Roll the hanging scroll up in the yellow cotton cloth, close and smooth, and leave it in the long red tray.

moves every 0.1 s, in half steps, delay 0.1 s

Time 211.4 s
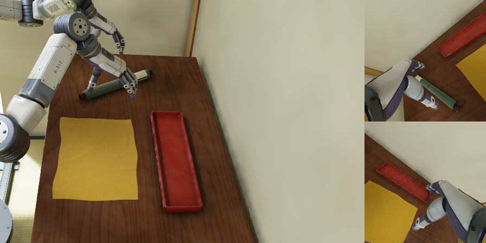C538 R472688517500600500599500514096t515488623i521606624m504606625r487607622l472604602e418683449 L455713614500600500401500486096t515512623i521394624m504394625r487393622l472396602e378708658

hold
B500495500
B500482500
B500466500
B500454500
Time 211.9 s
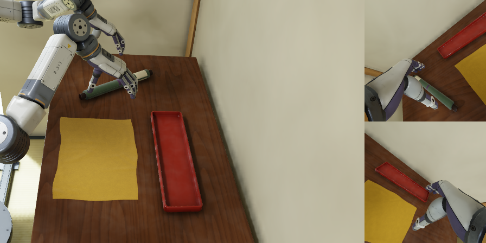C538 R472688514500600499599500514096t515488623i521606624m504606625r487607622l472604602e418683447 L456713611500600499401500486096t515512623i521394624m504394625r487393622l472396602e378708655

B500449499
B500451499
B500461500
B500477500
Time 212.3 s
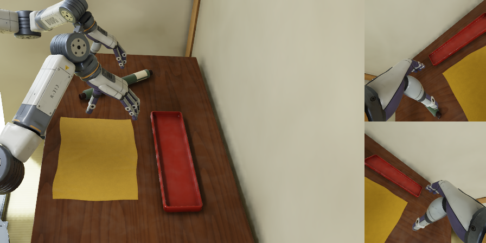C538 R476688491500600500599500514096t515488623i521606624m504606625r487607622l472604602e421683426 L459713587500600500401500486096t515512623i521394624m504394625r487393622l472396602e381708634

hold
hold
hold
hold
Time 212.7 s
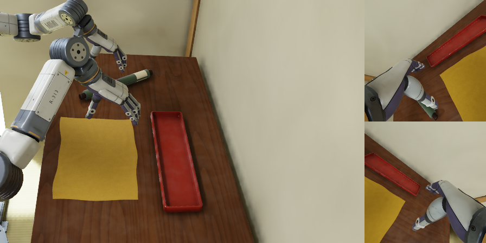C538 R476688489500600500599500514096t515488623i521606624m504606625r487607622l472604602e422683420 L460713585500600500401500486096t515512623i521394624m504394625r487393622l472396602e382708628

hold
hold
hold
hold
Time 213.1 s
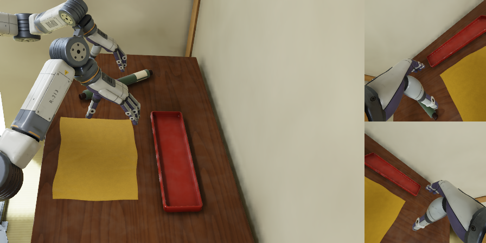C538 R476688488500600500599500514096t515488623i521606624m504606625r487607622l472604602e422683420 L460713584500600500401500486096t515512623i521394624m504394625r487393622l472396602e382708628

hold
hold
R489516498t500503501i500497501m500496500r500497500l500498501 L502512520500510500500t500497501i500503501m500504500r500504500l500502501
R477532498t500512501i500488501m500488500r500488500l500491505 L504524544500522500500t500492501i500508501m500501500r500506500l500504502
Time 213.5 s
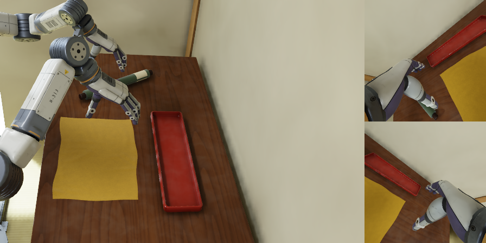C538 R475689488500600500599500514096t515488623i521605624m504606625r487606622l472604603e422684419 L460714586500600500401500489096t515512623i521395624m504394625r488394622l472396603e381708629

R465548499m500488500r500488500l500492504 L508534562500530500500t500490503i500505502m500503501r500506500l500504502
R459556498t500512500i500488500m500488500r500489500l500493503 L509538568500534500500t500495500i500503500m500505500r500504500l500501501
R455566497t500511500i500490500m500488500r500488500l501489503 L509540569500536500500t500496500i500504500m500510500r500505500l500505503
R452570495t500512500i500488500m500488500r500488500l500487502 L507540570500536498500t500499499i500504499m500504499r500505500
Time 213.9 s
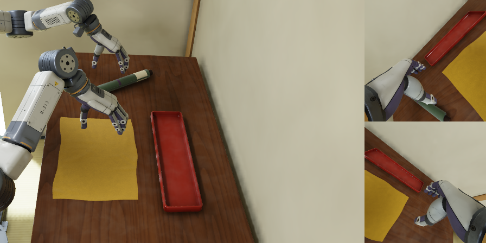C538 R468699488500600500599500514074t515502624i521591625m504592625r488593622l473593608e419689416 L461721598499600500400499509088t515503625i521401626m504399626r488400622l472399604e373709635

R452572495t500512500i500489500m500489500r500488500l500495500 L507540570500536498500t500498500i500504500m500505500r500504500l500502501
R450572495t500510500i500497500m500499500r500495500l499498499 L508540572500536500500t500487501i500505501m500503500l500501501
R450570495t500502500i500497500m500496500r500496500l500500499 L509538569500536500500t500499500i500501500m500501500
R450572495t500506499i500495499l500497500 L509540569500536500500t500490500i500506500m500502500
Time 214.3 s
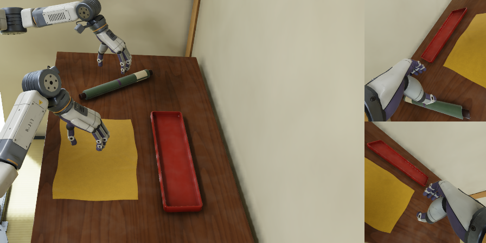C538 R456716486500600500599500514051t515516624i521581626m504582625r488580622l472583609e410699408 L463730614500600500408500538073t515495625i521408626m504406625r488405622l472404607e366708639

R450572495t501518497i500487499m500492499e466524474 L509540569500538500500t500506499i500498499m499500500
R453570497t500505500i500497500m500498500 L509540568500536500500m500501500
R456566496t500494501i500504501m500501500 L509540569502536500500
R461556497 L509538568502536500500
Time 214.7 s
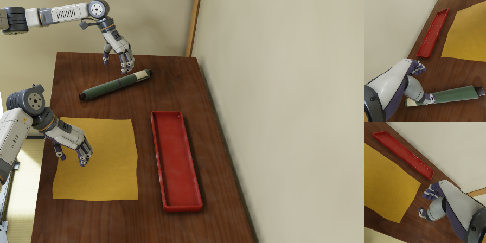C538 R447729486500600500599500514034t515525623i521573625m504576625r488579622l473581609e405703404 L465738627499600499419500558078t515499625i521406625m504406625r488405622l472406607e368708638

R469544496i500504500 L507534558502532500500
R475534499 L505526546502524500500
R487518498 L503514526502514500500m500499500
R496506499
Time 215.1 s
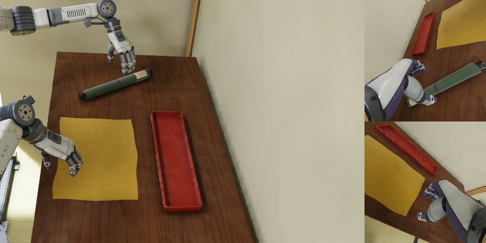C538 R441738485500600500599500514048t515515625i521578625m504579625r488579622l473581609e400707402 L466744638500600500432500574079t515500624i521406625m504406625r488405622l472406607e375705635

L500500500500500500500
hold
L500506502t500495500i500505500m500505500r500505500l500503501
L503532506
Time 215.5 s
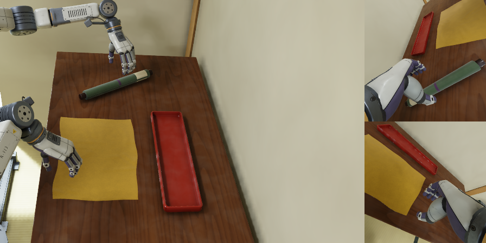C538 R441738485500600500599500514048t515515625i521579625m504579625r488579622l473581609e400707401 L466744638500600500433500574080t515500624i521406625m504405625r488405622l472406607e376705634

L503560507m500505500r500505500
L503576507t500492500i500505500
L503578506t500499500i500501500
L503568504
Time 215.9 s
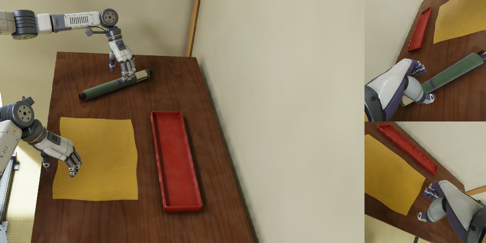C538 R441738485500600500599500514048t515515625i521579625m504579625r488579622l473581609e400707401 L467756640500600500433500574066t515493624i521413625m504411625r488411622l473411609e378707632

L500554500
L500538500
L500528500
L500514500
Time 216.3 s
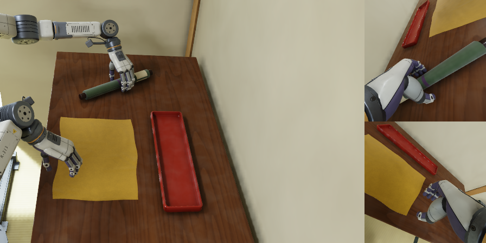C538 R441738485500600500599500514048t515515625i521579625m504579625r488579622l473581609e400707401 L467767640500600500433500574068t515495624i521412625m504412625r488411622l473411609e380710628

hold
hold
L500496502t500494500i500507500m500506500r500506500l500503500
L498484502t500488500i500513500m500512500r500512500l500510500
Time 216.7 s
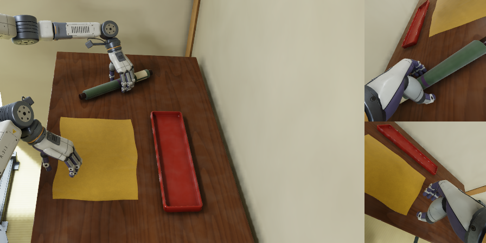C538 R441738485500600500599500514048t515515625i521579625m504579625r488579622l473581609e400707401 L467767640500600500433500574067t515494624i521413625m504412625r488412622l473413610e380710628

L500482502t500488500i500513500m500512500r500512500
Lt500489500i500512500m500512500r500512500
Lt500490500i500511500m500511500r500512500l499507499
Lt500491500i500499500m500504500r500505500l499509500
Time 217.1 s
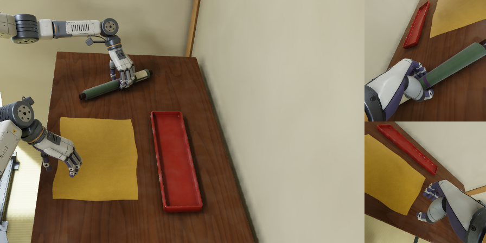C538 R441738485500600500599500514048t515515625i521579625m504579625r488579622l473581609e400707401 L467765640500600500433500574040t515482624i521427625m504426625r488426622l473422609e380710629

Lt500502500i500500499m500499500r500505500l500508500
Lt500495498i500503499m500499499r500501500
L500496498t501489497i500508499m500503499r500502499
R500502500 L500476490500498500500t501484497i500509499m500504499r500503499
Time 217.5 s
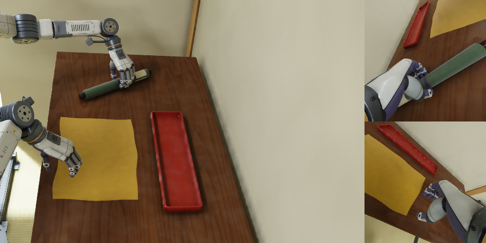C538 R441738485500600500599500514048t515515625i521579625m504579625r488579622l473581609e400707401 L467765640500600500433500574036t515480624i521429625m504428625r488429622l473431609e380710629

L499452476t501486497r500504499
L496434450500496500500t501484497i500510498m500505499r500503499l500502500
R500500500 L495434430500494500500i500511498l500503500e466504523
L495454423500484498500t500484497e465512519
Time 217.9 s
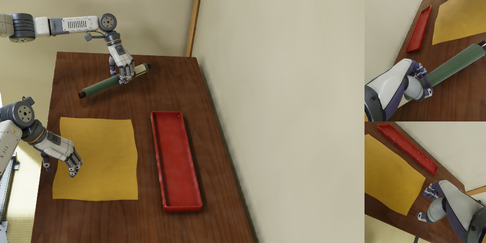C538 R441738485500600500599500514048t515515625i521579625m504579625r488579622l473581609e400707401 L467753631500600500431500572034t516478624i521430625m504430625r487430621l473432609e374711633

L496484427500474500500e466516513
L496502415498468500500
L496506397498468500500
R498502500 L496506383498468500500
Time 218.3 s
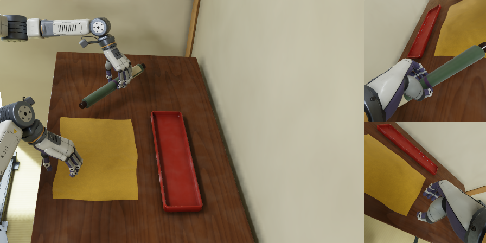C538 R441738485500600500599500514048t515515625i521579625m504579625r488579622l473581609e400707401 L466752613500600500418500557034t516479624i521430626m504430625r487430621l473433609e367715634

L495506381498468500500
L494508383498468498500
L494508385500468500500
R500500502 L494506387500468500500
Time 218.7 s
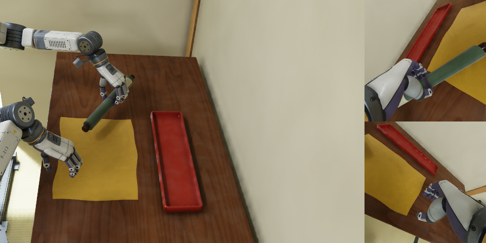C538 R441738485500600500599500514048t515515625i521579625m504579625r488579622l473581609e400708402 L465754588500600500407500536034t516479624i521430626m504430625r487430621l473433609e368722629

L496506385498468500500
L496508385498468500500
L496508387500468500500
L494508385500468500500
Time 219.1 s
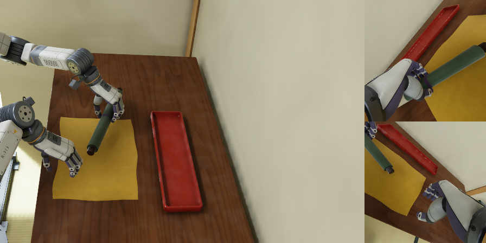C538 R441738486500600500599500514048t515515625i521579625m504579625r488579622l473581609e400708402 L464755567500600500401500517034t516479624i521430626m504430625r487430621l473433609e373728619

L494506387500468500500
R500502500 L495504399500472500500
L495504411500476500500t499483496i499510497r500501500
R500500500500502500500 L498504435500482500500
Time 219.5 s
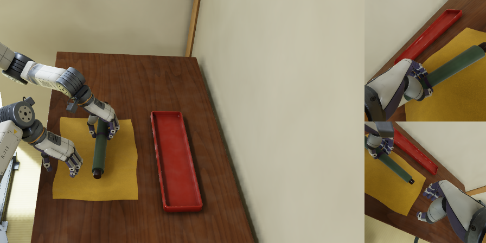C538 R441739485500600500599500514048t515515625i521579625m504579625r488579622l473581609e400708402 L463757544500600500400500495034t516479624i521430626m504430625r487430621l473433609e381735601

L499502455500486500500
R500500502 L500500478
L498500492
hold
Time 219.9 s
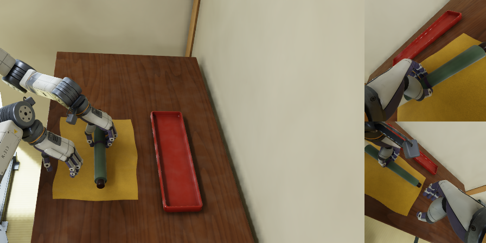C538 R442739486500600500599500513048t515515625i521579625m504579625r488579622l473581609e400708402 L463758536500600500401500486033t515479624i521430625m504430625r487430622l473433609e384736591

hold
L498516500500502500500
L498530498500504500500
L498534500
L498526500500502500500
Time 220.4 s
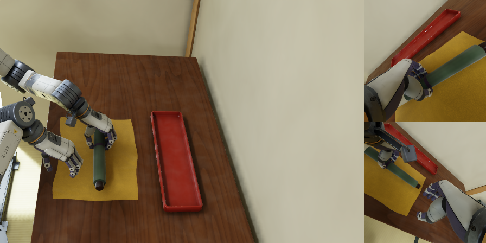C538 R442739486500600500599500513048t515515625i521579625m504579625r488579622l473581609e400708402 L462762536500600500401500488033t515479624i521430625m504430625r487430622l473433609e382738591

L498516500
hold
hold
hold
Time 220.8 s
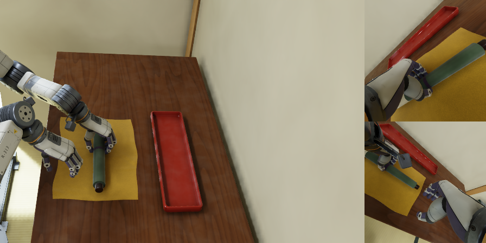C538 R441739486500600500599500513048t515515625i521579625m504579625r488579622l473581609e400708402 L462765536500600500401500489033t514478624i521430625m504430625r487430622l473434609e382738592

hold
L500500500t501486497i500509498
Lt500494499i500504499m500502500r500501500
Lt500501500i500499500m500499500r500499500l500499500
Lt500503500i500497500m500497500r500497500l500497500
Lt500504500i500495500m500495500r500495500l500495500
Lt500506500i500493500m500493500r500492500l500487500
Lt501504500m500495500r500494500l500488500
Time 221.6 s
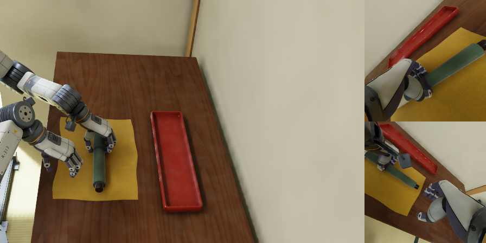C538 R441739486500600500599500513048t515515625i521579625m504579625r488579622l473581609e400708402 L462765536500600500401500489041t514482624i521426625m504426625r487426622l473430610e382738592

Li500497500
hold
L500498500
L500492500
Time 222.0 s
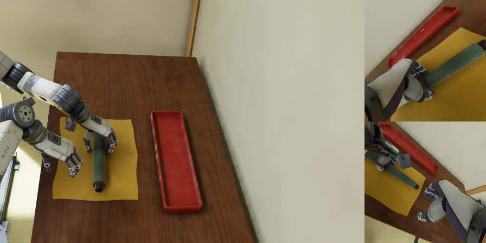C538 R441739486500600500599500513048t515515625i521579625m504579625r488579622l473581609e400708402 L462765536500600500401500489048t515485624i521422625m504422625r487421622l473419609e382738592

R499508506 L500472500e513488504
R499520516 L498452500
R499532529 L480448522
R499540535 L457460549
